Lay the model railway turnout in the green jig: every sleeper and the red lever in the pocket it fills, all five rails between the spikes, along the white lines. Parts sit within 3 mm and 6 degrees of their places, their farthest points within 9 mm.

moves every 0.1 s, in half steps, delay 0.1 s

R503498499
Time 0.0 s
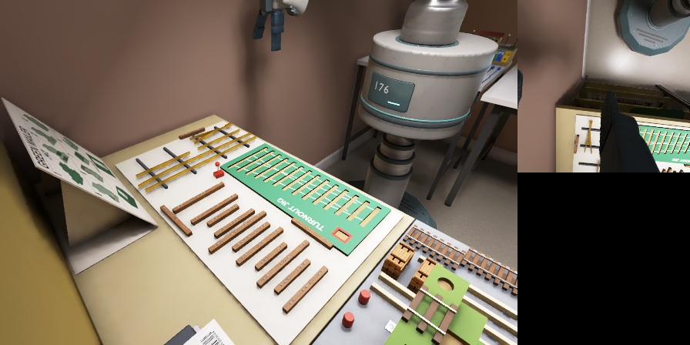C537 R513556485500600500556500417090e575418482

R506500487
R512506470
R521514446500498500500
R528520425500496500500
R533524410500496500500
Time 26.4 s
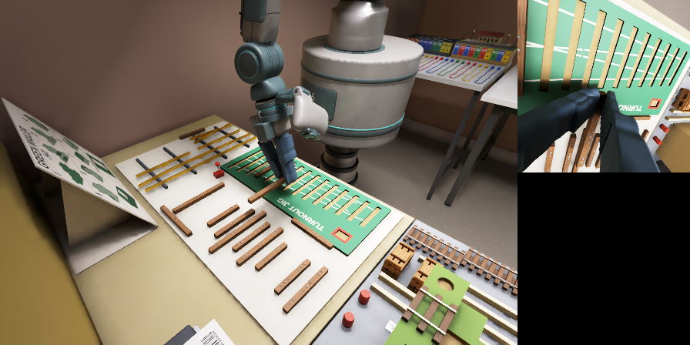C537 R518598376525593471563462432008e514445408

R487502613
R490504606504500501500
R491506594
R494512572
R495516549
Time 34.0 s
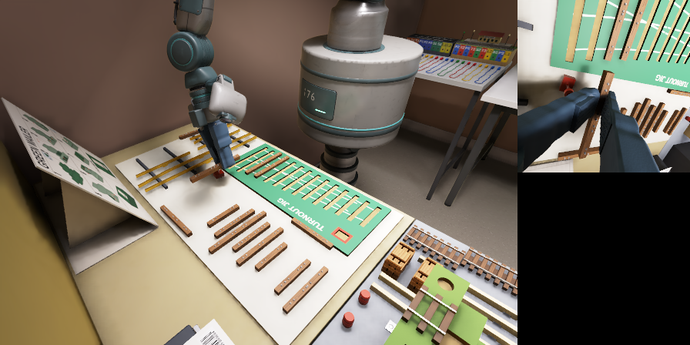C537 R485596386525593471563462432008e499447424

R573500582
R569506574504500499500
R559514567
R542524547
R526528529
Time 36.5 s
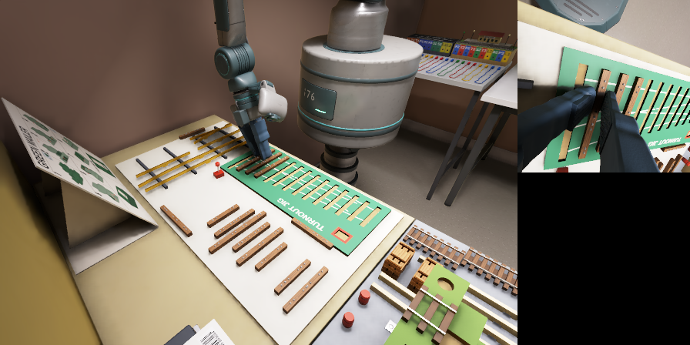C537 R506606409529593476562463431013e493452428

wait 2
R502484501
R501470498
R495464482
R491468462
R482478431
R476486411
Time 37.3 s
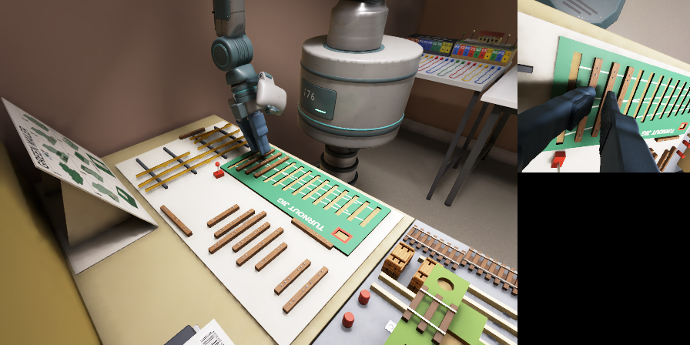C537 R504600406529593476562463431013e497446428

R471494401498498499500
R470496402
R470496402
R470496402
R468496402
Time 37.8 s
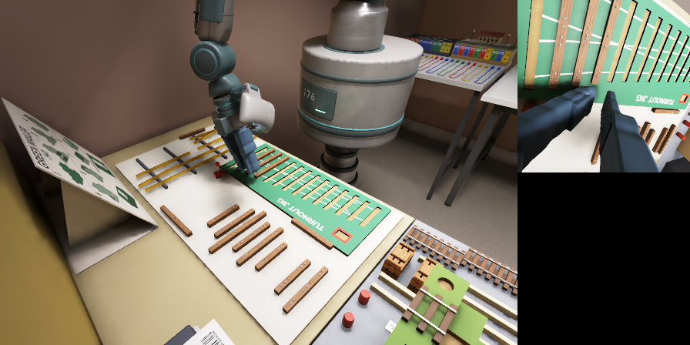C537 R497599381529593476563462432013e502449416

R468498402496500501500
R470496402
R470496402
R469496404
R469498404
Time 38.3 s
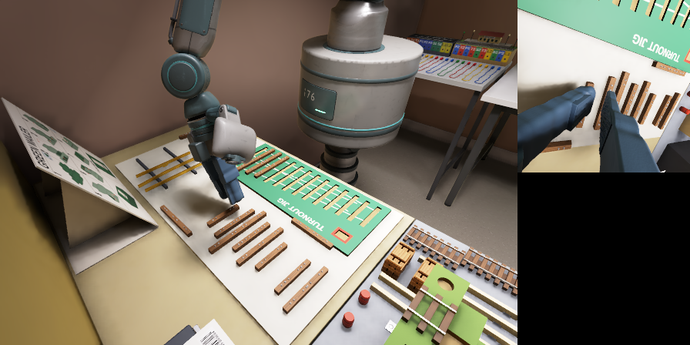C537 R488599355529592475563462432013e505457406

R471500411
R474506423497500501500
R482512444
R490518465
R495510484
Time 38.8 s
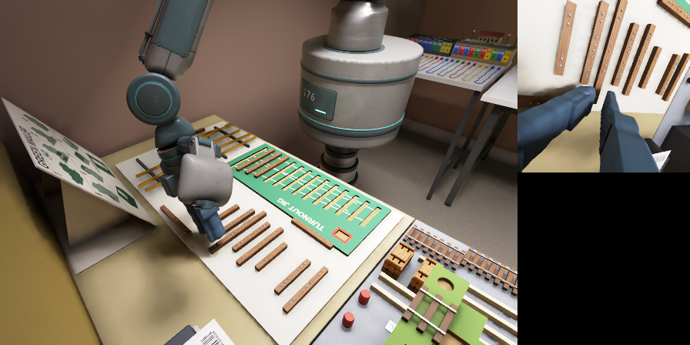C537 R481601333529592475563462433013e505470398

hold
R499496502
R501498503498500499500
hold
hold
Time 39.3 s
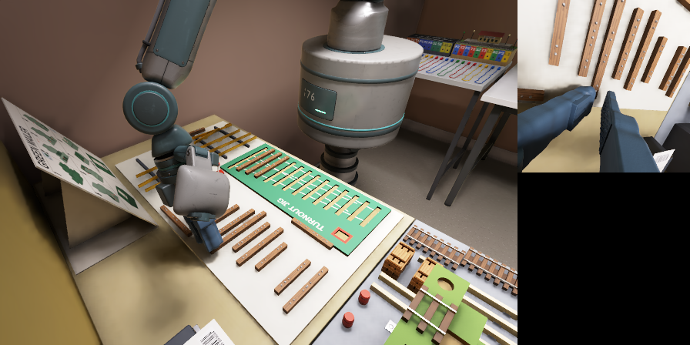C537 R481602331529592474563461433013e505472397

hold
hold
R499496504
hold
R499496504
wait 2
R501508503
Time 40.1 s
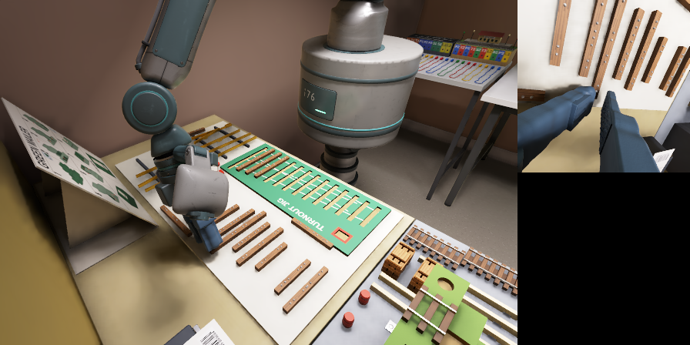C537 R480602331529592473563461433013e505472397

R504522501502500501500
R504528501
R502524501
R499516502
R499508504
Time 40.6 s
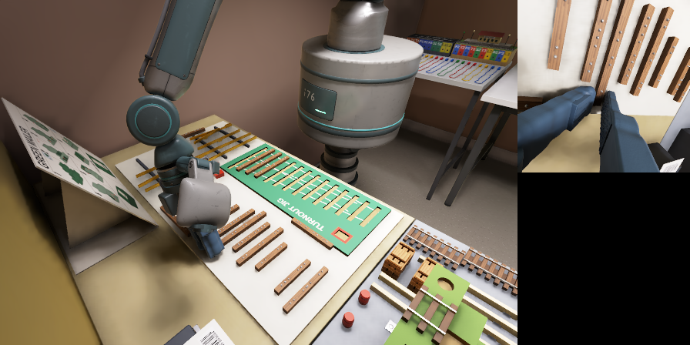C537 R481608331529592474563462433013e504477395

hold
hold
R500502500500500500497
hold
hold
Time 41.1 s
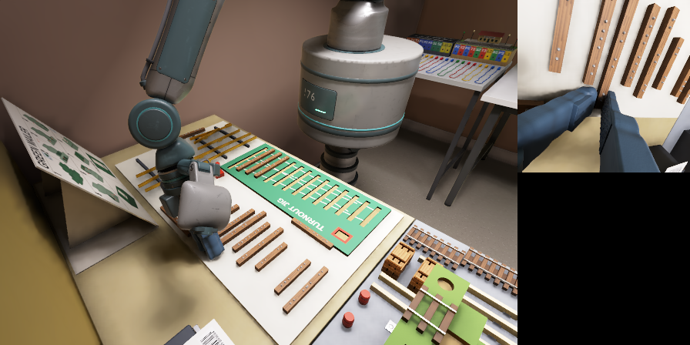C537 R480609331528592474563462432009e504477395

R501500503498500499497
hold
hold
hold
hold
R501478503
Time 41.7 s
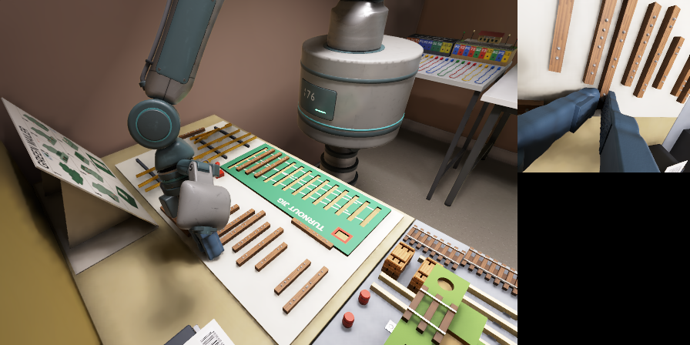C537 R480609331529592474563461433008e504478396

R503458505
R502442513
R503446530
R503454558
R503468585498500499500
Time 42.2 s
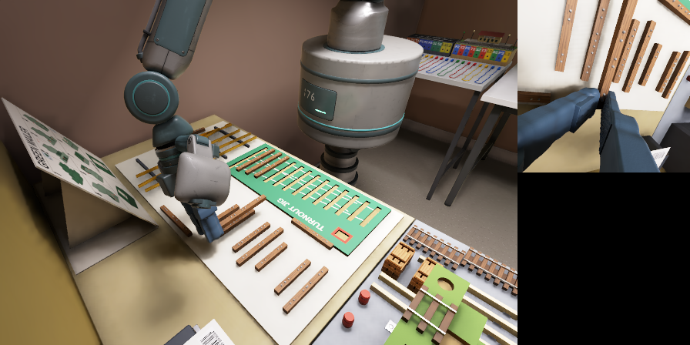C537 R481599335528592474563461433008e505469398

R504482600
R505494604497500501500
R505498604
R505498604498500499500
R505498604
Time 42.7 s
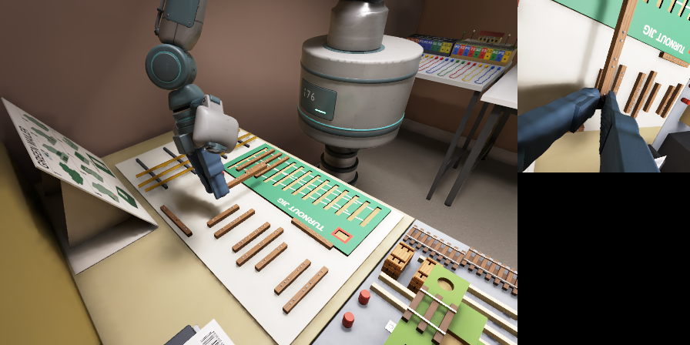C537 R482596361528592471563460434008e502456410

R505500604500500500500
R505500604499500502500
R506500602
R504506594498498499500
R504516581
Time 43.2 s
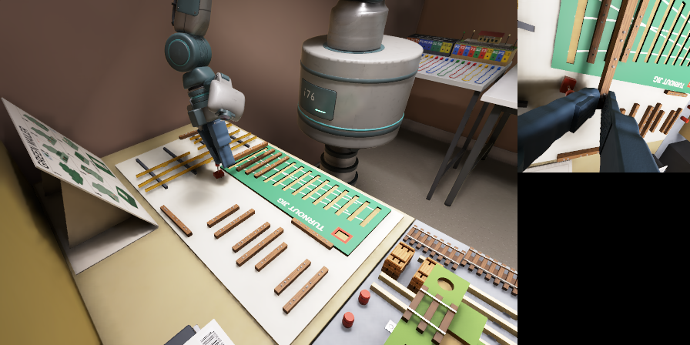C537 R483596387527591470563459434008e497449424

R503524558500500500500
R504526535
R503518516
hold
hold
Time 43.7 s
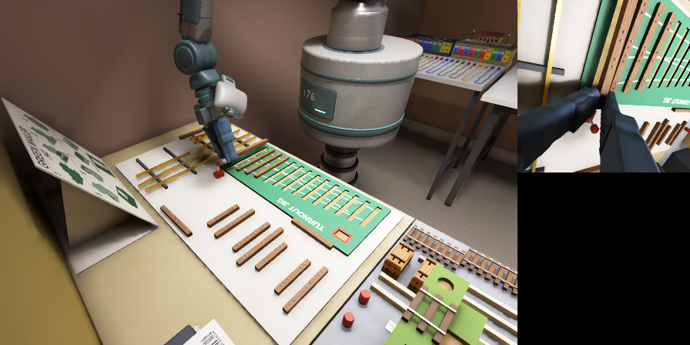C537 R483601398528591469563458435008e491452431

hold
hold
hold
R503498497
hold
hold
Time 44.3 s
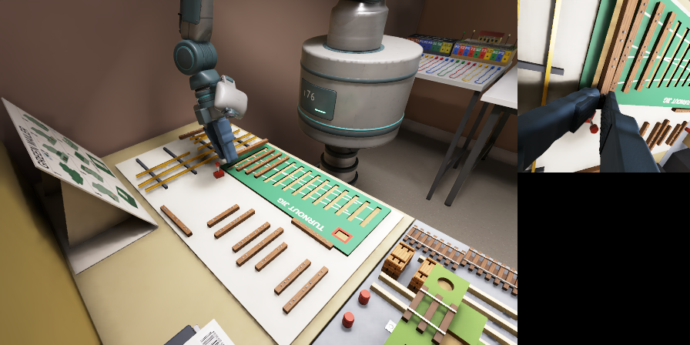C537 R483601398528591469563459435008e492452431

hold
R503512499499500496500
R503522497500500494500
R501524496
R501516498
